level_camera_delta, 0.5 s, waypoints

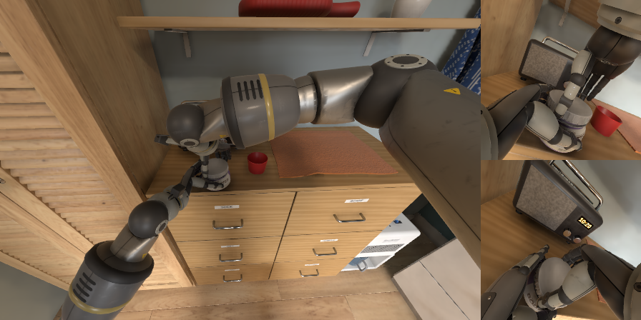R -77 301 359, 0 100 0, 27 0 96, 71, tips 20 -2 105, 16 82 105, 2 82 106, -11 78 102, -23 78 91. L -76 332 353, 83 34 44, 40 17 -90, 81, tips 15 1 105, 19 -113 89, 2 -89 105, -12 -86 101, -23 -79 90. Camera 364, 0 61 79, 100 0 0

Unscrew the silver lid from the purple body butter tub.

R500500496500415499485t485538495i502476501m502489500r502498500l500501500 L501499499500501500493t497474500i500501501m501518500r502512501l500499500
